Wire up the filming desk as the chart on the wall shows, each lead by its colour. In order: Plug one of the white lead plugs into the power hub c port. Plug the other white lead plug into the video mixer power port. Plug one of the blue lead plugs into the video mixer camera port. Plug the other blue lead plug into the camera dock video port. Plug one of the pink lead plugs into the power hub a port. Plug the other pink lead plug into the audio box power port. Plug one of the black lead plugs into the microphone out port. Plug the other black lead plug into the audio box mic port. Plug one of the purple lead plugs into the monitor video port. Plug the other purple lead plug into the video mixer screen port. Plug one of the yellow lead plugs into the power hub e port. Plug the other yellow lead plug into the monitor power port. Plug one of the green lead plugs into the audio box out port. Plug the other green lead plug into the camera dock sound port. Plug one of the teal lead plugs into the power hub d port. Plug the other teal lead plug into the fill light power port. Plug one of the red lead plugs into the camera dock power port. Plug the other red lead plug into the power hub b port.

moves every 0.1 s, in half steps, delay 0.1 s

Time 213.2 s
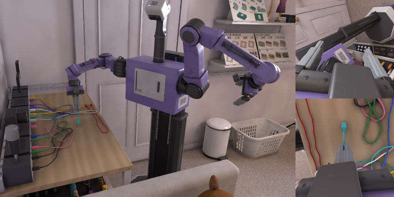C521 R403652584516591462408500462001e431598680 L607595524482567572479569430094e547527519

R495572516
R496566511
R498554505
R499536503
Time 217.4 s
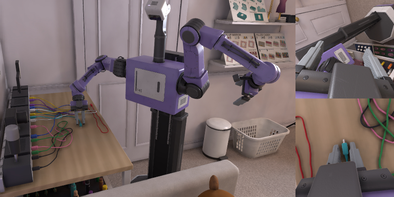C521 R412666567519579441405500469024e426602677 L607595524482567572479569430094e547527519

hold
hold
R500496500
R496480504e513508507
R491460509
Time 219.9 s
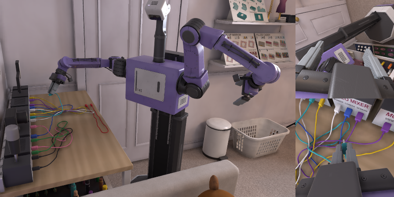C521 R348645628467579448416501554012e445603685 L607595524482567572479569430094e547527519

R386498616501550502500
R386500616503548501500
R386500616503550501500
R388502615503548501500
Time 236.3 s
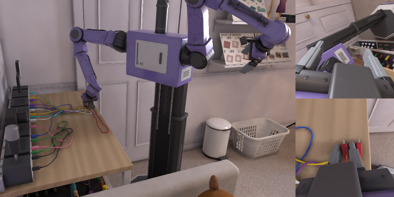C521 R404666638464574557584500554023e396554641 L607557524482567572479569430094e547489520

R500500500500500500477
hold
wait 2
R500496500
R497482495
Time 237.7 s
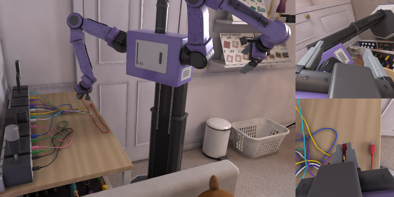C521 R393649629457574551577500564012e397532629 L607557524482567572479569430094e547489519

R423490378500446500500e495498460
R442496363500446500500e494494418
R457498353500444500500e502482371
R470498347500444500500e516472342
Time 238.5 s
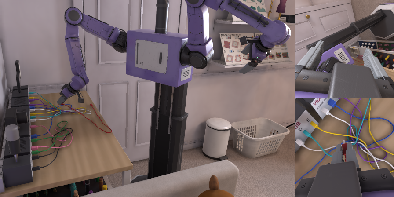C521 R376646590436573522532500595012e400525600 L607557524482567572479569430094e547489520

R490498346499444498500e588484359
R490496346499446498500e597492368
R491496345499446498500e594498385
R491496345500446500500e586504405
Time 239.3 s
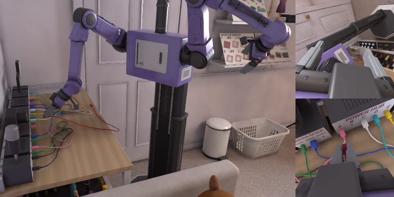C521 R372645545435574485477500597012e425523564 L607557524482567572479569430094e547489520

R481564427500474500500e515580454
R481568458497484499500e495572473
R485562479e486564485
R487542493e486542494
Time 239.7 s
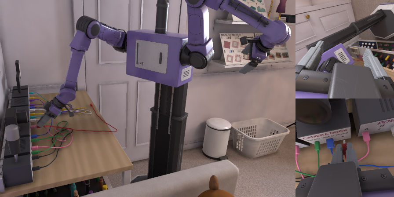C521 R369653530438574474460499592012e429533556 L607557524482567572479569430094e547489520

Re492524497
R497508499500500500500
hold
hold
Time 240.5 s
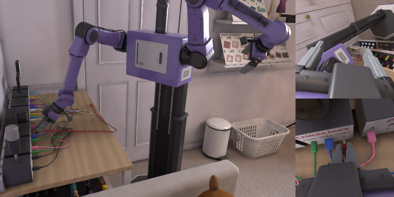C521 R368658529439574472459500591012e428539555 L607557524482567572479569430094e547489520

R481500494e507512492
R480500492e506508495
R482498491e503508496
R486500494e499508498
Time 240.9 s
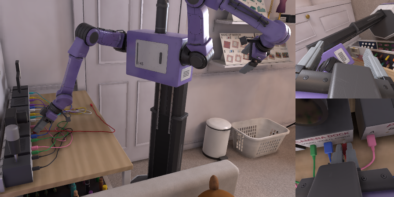C521 R365659529439574472459500591012e428540554 L607557524482567572479569430094e547489520

Re500502500
hold
hold
hold
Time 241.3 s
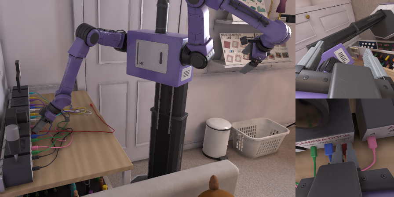C521 R364659528439574473459500591012e428541554 L607557524482567572479568430094e547489520

R484502495
R478504491
R470506488
R466508486
R466508486
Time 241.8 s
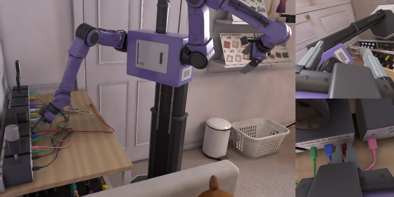C521 R364659528439575473459500591012e428541554 L608558524482567572479568430094e547489520

R470508488
R487504496
R498500501
R501500502
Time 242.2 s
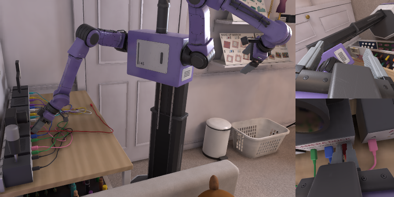C521 R363659528439575473459499591012e427542554 L608558525482567572479568430094e547489520

hold
hold
hold
hold
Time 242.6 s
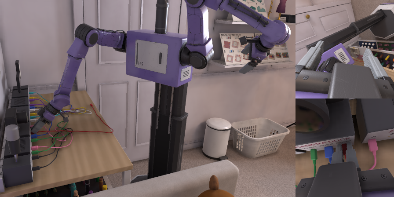C521 R363659528439574473459500591012e428541554 L607557524482567572479569430094e547489519

hold
R500498500500500500513
hold
hold
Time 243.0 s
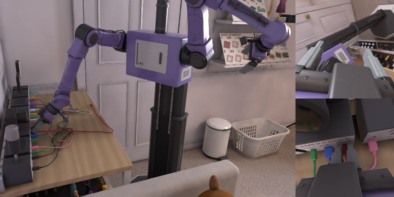C521 R363659528438574473459500591025e428541554 L607557524482567572479569430094e547489520

hold
R503498501
R512488505
R523474511
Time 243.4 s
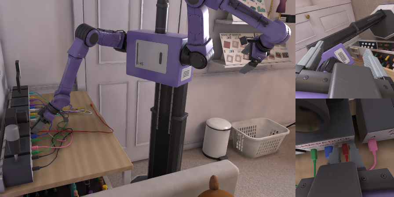C521 R363658528438574473459500591025e428541554 L607557524482567572479569430094e547489520

R539452520
R552436532
R558430558500504500500
R557434586500508500500
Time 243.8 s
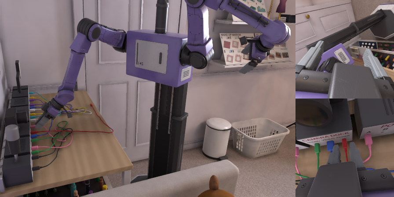C521 R368652531438574473459500591025e431535554 L607557524482567572479569430094e547489520

R542452611500520500500
R526474626501532497500
R512492631501544497500e497480513
R504500628501550497500
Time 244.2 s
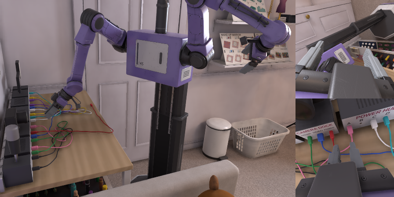C521 R375644546436574479468500595025e434524557 L607557524482567572479569430094e547489520

R502504624501554497500
R501504623501554497500
R503504622501554497500
R505504621501554497500
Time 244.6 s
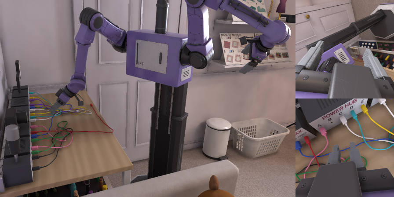C521 R375645565434575496494500600025e433523559 L607557524482567572479569430094e547489520

R509504619501556497500
R512504617501556497500
R517502617499556498500e483504506
R523502616499554498500e479504511
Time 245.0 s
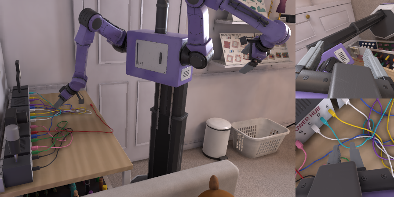C521 R376646582437576515523500597025e432524559 L607557524482567572479569430094e547489520

R531500614499554498500e476502514
R539502613499554498500
R551498606499554498500
R563498598499554498500
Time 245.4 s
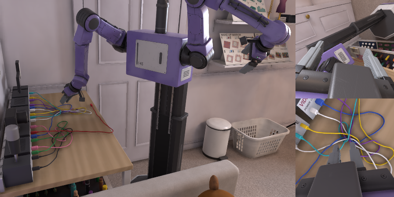C521 R381646599444577531549500587025e428524561 L607557524482567572479569430094e547489520

R577496586499554498500
R586496577499554498500
R592502572499554498500
R594510571499554498500e492512497
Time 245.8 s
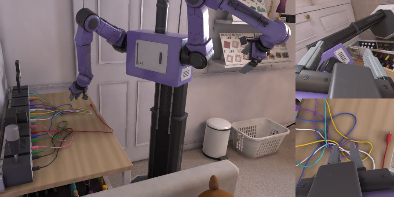C521 R392645612455578544571501571025e428524561 L607557524482567572479569430094e547489520

R590524576498554496500e465526511
R586538582498550496500e437540525
R575550583499540498500e412556542
R564556582499526498500e405566548
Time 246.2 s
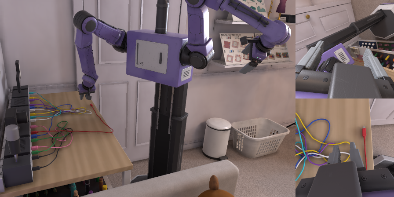C521 R405649624470579554587500549025e425527562 L607557524482567572479569430094e547489520

R551552570500514500500e415572550
R540544558
R526530538
hold
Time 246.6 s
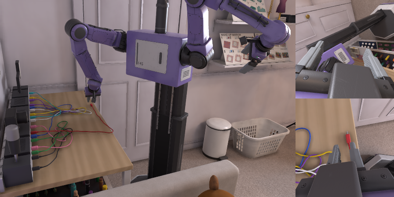C521 R413656634475579556591500541025e412537568 L607557524482567572479569430094e547489519

hold
hold
hold
R496512511
R492526520
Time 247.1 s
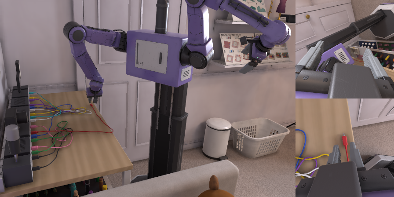C521 R414658636474579556591500541025e409541571 L607557524482567572479569430094e547489520

R488538529
R486542530
R487538527
R489530523
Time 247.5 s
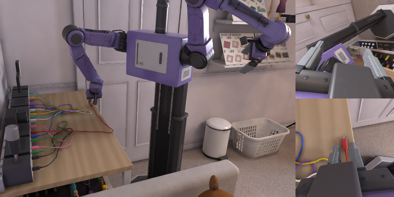C521 R413662639475579556591500541025e406546573 L607557524482567572479569430094e547489520

R494520514
hold
hold
hold
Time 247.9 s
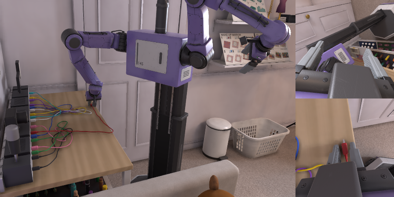C521 R412666642475579556591500541025e404550575 L607557524482567572479569430094e547489520

hold
R500500500499500498475
hold
hold
hold
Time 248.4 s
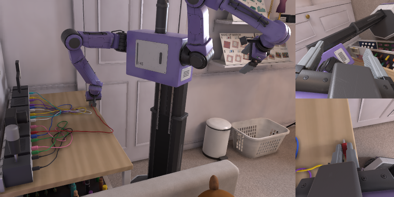C521 R412666642475579556591500541012e403550576 L607557524482567572479569430094e547489520

R500496500
R494484496
R486466489500498500500
R470444480500496500500
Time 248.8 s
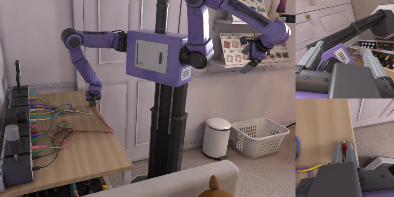C521 R411665642475579556591499541012e403549576 L607557524482567572479569430094e547489520

R452426468500490500500e538410478
R434416457501478502500e548398476
R419414451501466502500
R409424448501456502500
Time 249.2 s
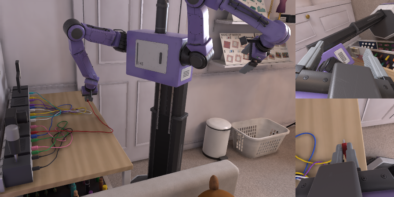C521 R404655637472579554588500547012e408538573 L607557524482567572479569430094e547489520

R398440449500450500500
R392460449500448500500
R387478449500448500500
R388490442500446500500
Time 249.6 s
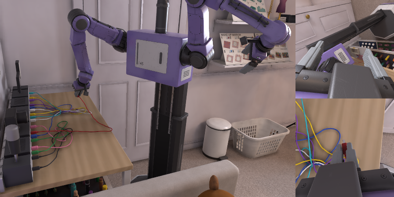C521 R390646629459579545574500567012e414526572 L607557524482567572479569430094e547489519

R392498433501446502500
R403498419501446502500
R416498406501446502500
R434498392500446500500e510490497
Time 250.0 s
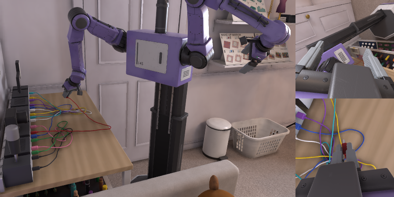C521 R374646620448579533553499585012e414524573 L607557524482567572479569430094e547489520

R448498383498446501500e512490496
R459498379497446499500
R466498376498446501500
R474498374500446500500
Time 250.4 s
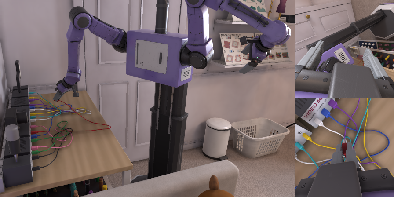C521 R366645603441579517528500596012e416523571 L607557524482567572479569430094e547489520

R482498372500446500500
R487498372500446500500
R489498371499446498500
R491498370499446498500e497492508
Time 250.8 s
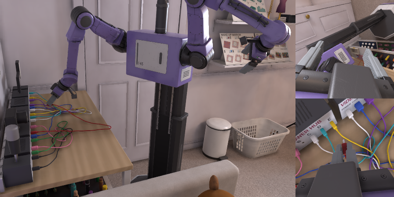C521 R363645584439579501500499600012e419522569 L607557524482567572479569430094e547489520

R489500371499446498500e482490522
R488512374500448500500e461502538
R483528383498452501500e445520546
R481550409498462501500e435544544
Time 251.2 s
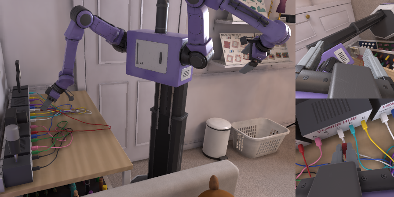C521 R361646565441580484473499596012e418522570 L607557524482567572479569430094e547489520

R478564435498472501500e436560537
R479568463
R484560481500492500500
R490542494
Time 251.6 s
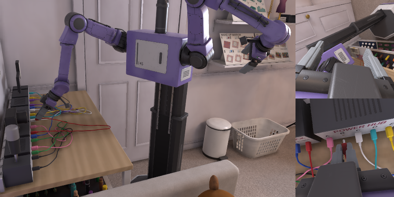C521 R358655554444579475459500591012e410529576 L607557524482567572479569430094e547489520

hold
hold
hold
hold
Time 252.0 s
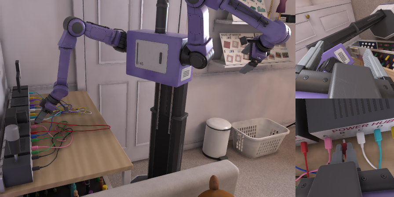C521 R357659554444579475458499591012e407534576 L607557524482567572479569430094e547489520

R498500501
hold
R495500498
R489500496498500501500
R486500494
R482500491e491506509
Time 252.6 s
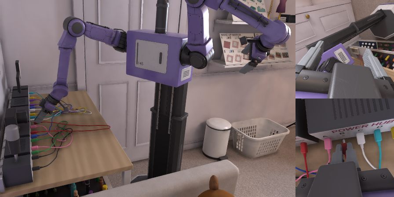C521 R356659553444579475459499591012e407534576 L607557524482567572479569430094e547489520

R482500491
R482500491
R486500494
hold
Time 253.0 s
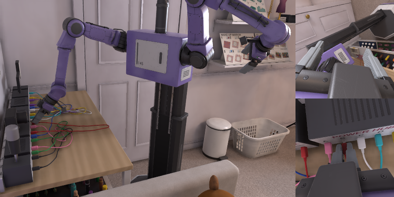C521 R354659552444579475459500591012e406535577 L607557524482567572479569430094e547489519

hold
hold
hold
R487502493
R480502492
